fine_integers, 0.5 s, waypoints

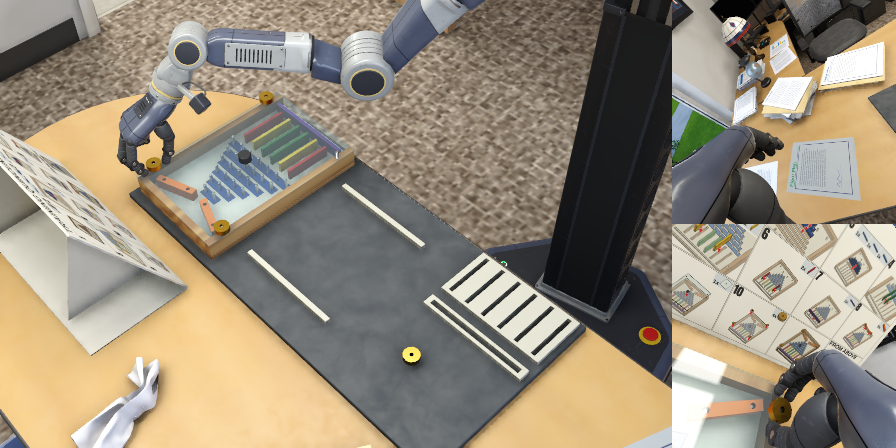R 479 -654 71, -1 0 -100, 89 -45 -1, 29, tips 15 25 124, 24 69 125, 6 70 125, -10 41 66, -21 39 59. L 371 333 413, 0 0 -100, -100 0 0, 96, tips 15 12 123, 21 -106 124, 4 -106 125, -13 -107 122, -28 -104 102. Base. Camera 1179 297 1189, -52 -40 -76, -58 82 -4
47898,-65440,7079,-26730,-16416,152,2917,1494,2506,12414,2366,6872,12547,621,6974,12516,-958,4052,6584,-2134,3854,5879,37062,33349,41338,22194,-22182,-15,9600,1502,1199,12309,2110,-10565,12424,400,-10619,12530,-1254,-10691,12154,-2814,-10436,10222,0,0,0

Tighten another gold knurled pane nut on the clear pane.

47805,-65577,7049,-21688,-22694,-75,2144,1541,2493,12426,2370,5818,12556,720,6523,12531,-960,4065,6618,-2122,3883,5943,37066,33297,41356,22200,-22185,-25,9600,1503,1198,12309,2110,-10565,12424,400,-10619,12530,-1254,-10691,12154,-2814,-10436,10222,-6,0,-2
